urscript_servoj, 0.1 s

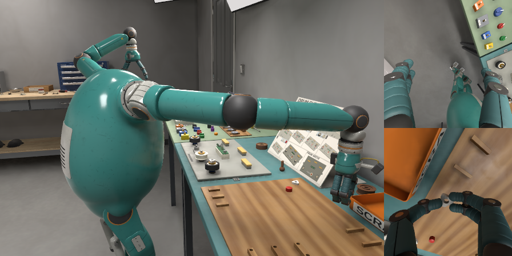R joints 53 84 -51 52 -85 84 -36, 416 -670 58, -2 -1 -100, -96 -27 2, 11, tips 0 -18 130, 12 10 131, -12 10 132. L joints 103 124 -68 101 -68 114 -44, 249 542 349, 5 2 -100, 65 -76 2, 126, tips 0 75 145, 12 -74 147, -12 -74 147. Torso joints 483. Base. Camera -327 -1130 469, 48 85 -24, 87 -50 -2
servoj([0.9244, 1.4692, -0.8836, 0.8998, -1.4910, 1.4699, -0.6237]) # right
rq_move(233) # right
set_thumb([0.000, -0.018, 0.130]) # right
set_index([0.012, 0.010, 0.131]) # right
set_middle([-0.012, 0.010, 0.132]) # right
servoj([1.7949, 2.1614, -1.1837, 1.7676, -1.1922, 1.9829, -0.7689]) # left
rq_move(0) # left
set_thumb([0.000, 0.075, 0.145]) # left
set_index([0.012, -0.074, 0.147]) # left
set_middle([-0.012, -0.074, 0.147]) # left
set_torso([0.483])
set_base([0.000, 0.000, 0.0000])

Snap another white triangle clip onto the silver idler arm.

servoj([0.9180, 1.5760, -0.8573, 1.1537, -1.4590, 1.5053, -0.4843]) # right
rq_move(255) # right
set_thumb([0.000, -0.012, 0.127]) # right
set_index([0.012, 0.006, 0.129]) # right
set_middle([-0.012, 0.005, 0.129]) # right
servoj([1.7943, 2.1611, -1.1846, 1.7672, -1.1924, 1.9822, -0.7695]) # left
set_base([0.000, 0.000, 0.0003])
